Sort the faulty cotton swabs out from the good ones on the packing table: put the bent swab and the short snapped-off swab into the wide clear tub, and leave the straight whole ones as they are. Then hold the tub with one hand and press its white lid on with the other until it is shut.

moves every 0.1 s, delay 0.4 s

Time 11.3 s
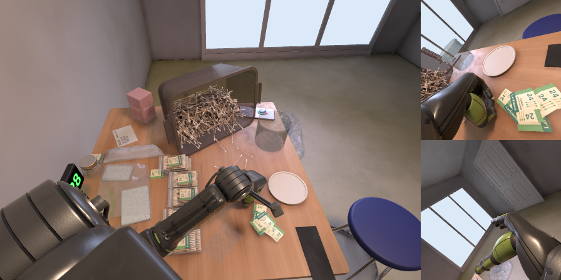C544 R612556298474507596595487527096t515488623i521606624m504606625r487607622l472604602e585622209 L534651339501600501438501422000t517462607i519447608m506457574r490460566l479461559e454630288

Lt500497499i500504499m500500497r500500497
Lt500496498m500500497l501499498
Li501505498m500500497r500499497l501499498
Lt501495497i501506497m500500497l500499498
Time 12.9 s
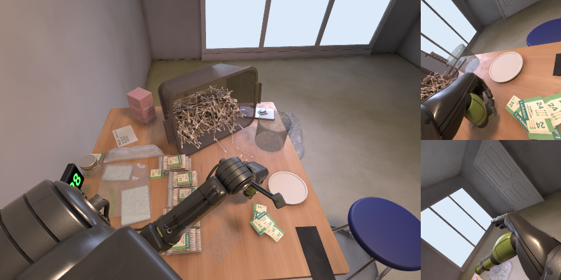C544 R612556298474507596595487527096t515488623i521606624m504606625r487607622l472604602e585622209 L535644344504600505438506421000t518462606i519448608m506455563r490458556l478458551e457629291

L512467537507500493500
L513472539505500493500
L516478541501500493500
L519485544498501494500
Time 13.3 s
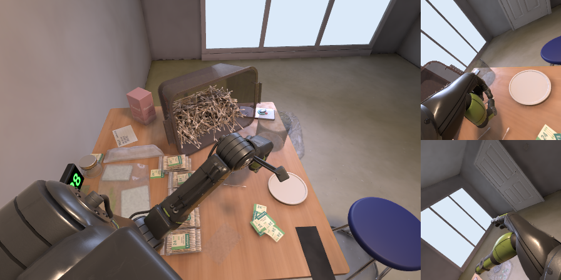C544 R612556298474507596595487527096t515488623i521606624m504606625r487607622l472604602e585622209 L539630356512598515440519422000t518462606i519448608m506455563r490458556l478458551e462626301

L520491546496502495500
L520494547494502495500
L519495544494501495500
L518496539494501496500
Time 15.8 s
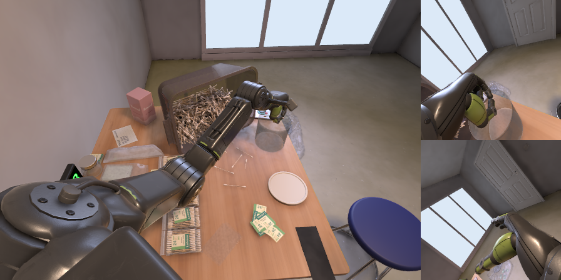C544 R612556298474507596595487527096t515488623i521606624m504606625r487607622l472604602e585622208 L563623400533594509443527423000t518462606i519448608m506455563r490458556l478458551e484606325

L500506500t500496498i501505497
Lt500499499i500502499
Lt500501500i500499500
Lt500503500i499497500
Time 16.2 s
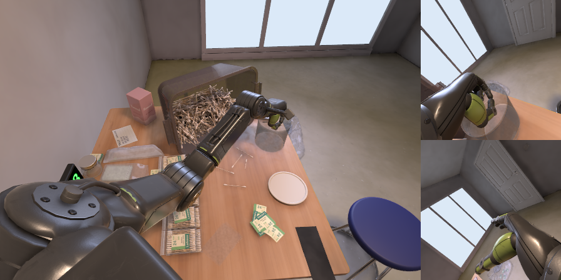C544 R612556298474507596595487527096t515488623i521606624m504606625r487607622l472604602e585622208 L563630400533594509443527423000t517462606i519448608m506455563r490457556l478458551e483608323

Lt500504500i499496500
Lt500501500i499495500m500500502r500502504l501502502
Lm500501507l500501503
Lm500502508r500502507l501502505
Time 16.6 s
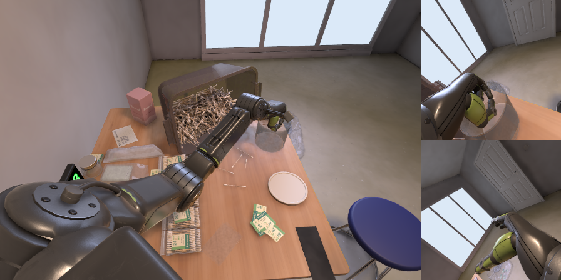C544 R612556298474507596595487527096t515488623i521606624m504606625r487607622l472604602e585622208 L563631400533594509443527423000t517463606i519448608m506455563r490457556l478458551e483609323

Lm500500507l500501504
Lm500500504r500500504l500500503
Lr500500502l500500502
Lm500500502r500500502
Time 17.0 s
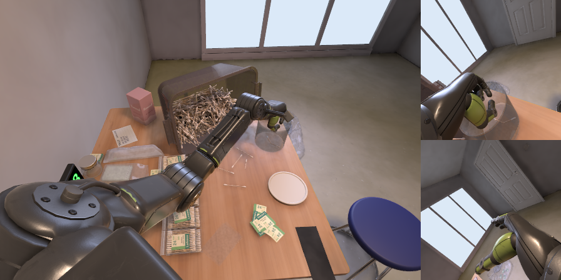C544 R612556298474507596595487527096t515488623i521606624m504606625r487607622l472604602e585622208 L563631400533594509443527423001t517465606i518442608m506456566r490459559l478459553e483609323

Lr500500502l501500501
L499498499l501500501
L499495499
L499490500
L500482500
L499476499
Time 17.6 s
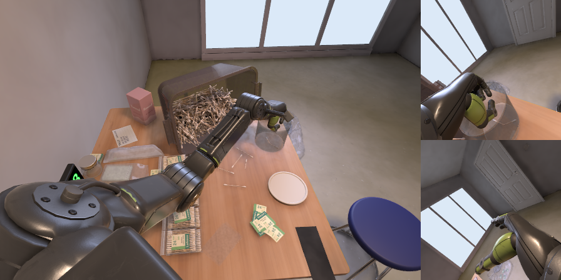C544 R612556298474507596595487527096t515488623i521606624m504606625r487607622l472604602e585622208 L563631400533594509443527423000t517464606i518442608m507457574r490460565l478460558e483609323

L496473496501502501500
L491473493502505503500t500506500i499494500
L484480487503509505500t500507501
L476488481505513507500t500505500
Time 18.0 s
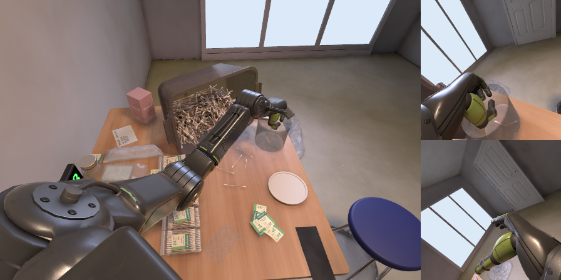C544 R612556298474507596595487527096t515488623i521606624m504606625r487607622l472604602e585622208 L563627400533594509443527423000t517464606i518442608m507457574r490460566l479461559e483608324

L468496476506517510500t500502500i500498500
L464500473507519511500
L464505472507521511500
L466509474506522511500
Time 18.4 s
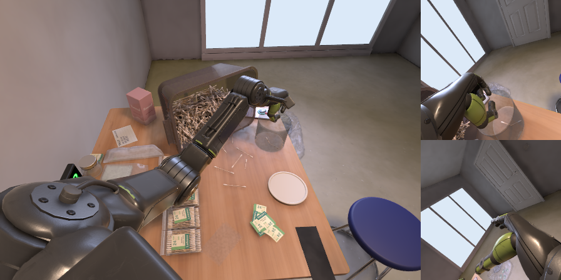C544 R612556298474507596595487527096t515488623i521606624m504606625r487607622l472604602e585622208 L559617397530595510437527428007t517469607i518437608m506457574r490460566l479461559e480607326

L472516479503522510500
L478523484501522509500
L485531489498522508500
L490535493496521507500
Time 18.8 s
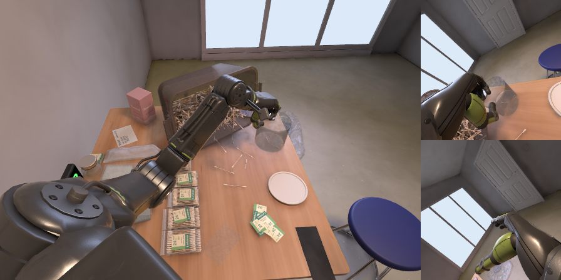C544 R612556298474507596595487527096t515488623i521606624m504606625r487607622l472604602e585622208 L547617388520597513419524446010t517471607i518435608m506457574r490460566l479461559e465610326

L492534494495517506500
L492530495495512505500
L493524495495506503500
L494517495495503502500
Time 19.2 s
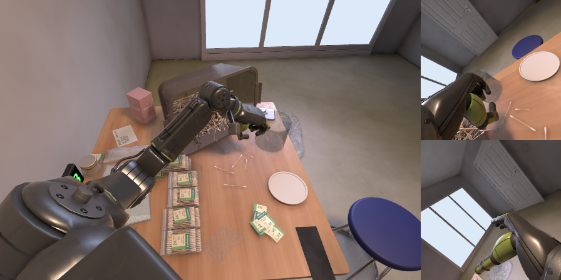C544 R612556298474507596595487527096t515488623i521606624m504606625r487607622l472604602e585621208 L535627380509599512403511480010t517471607i518435608m506457574r490460566l479460559e454609326

L496511496497501502500
L497506498498500501500
hold
L499500499
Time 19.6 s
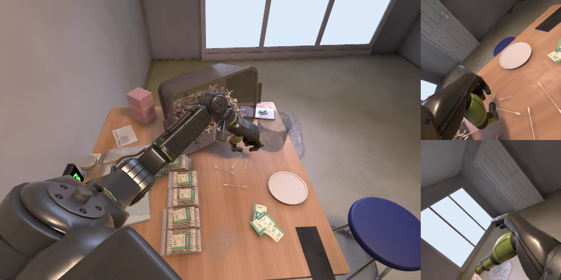C544 R612556298474507596595487527096t515488623i521606624m504606625r487607622l472604602e585621208 L531641377503600503400503498010t517471607i518435608m506457574r490460566l479460559e454609326

L500499499
hold
hold
hold
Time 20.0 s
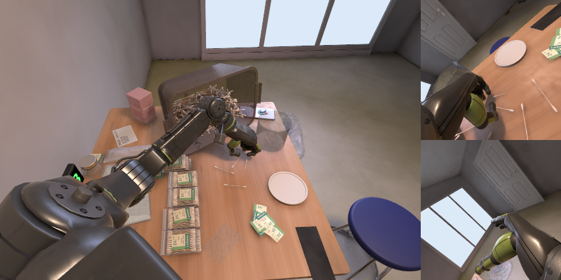C544 R612556298474507596595487527096t515488623i521606624m504606625r487607622l472604602e585621208 L530645376502600500400502499010t517471607i518435608m506457574r490460566l479460559e454609326

hold
L500498499
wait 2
L500499499
hold
L500500499
L501502498500499500500
L502504497
L502504496500498500500
L502503497
L502503497501498500500
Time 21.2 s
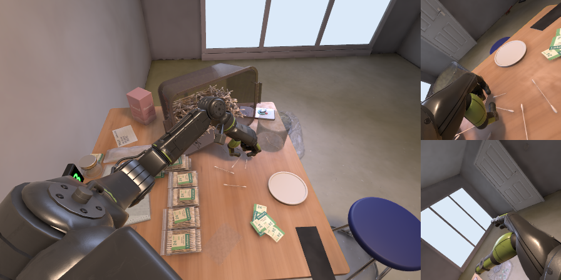C544 R612556298474507596595487527096t515488623i521606624m504606625r487607622l472604602e585622208 L530645376502600500400502499010t517471607i518435608m506457574r490460566l479460559e454609326

L502504498
L502504498500499500500
L502504499500499500500
L502504500
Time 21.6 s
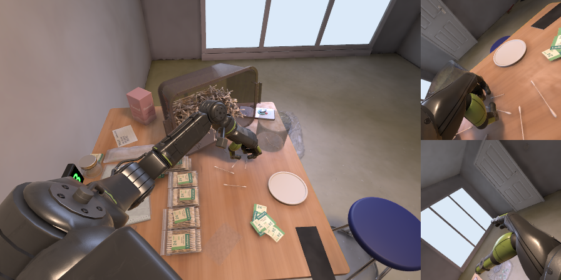C544 R612556298474507596595487527096t515488623i521606624m504606625r487607622l472604602e585622208 L531647375502600499400502497010t517471607i518435608m506457574r490460566l479461559e454610325

L502503501
L502503502
L502504501
L503504501
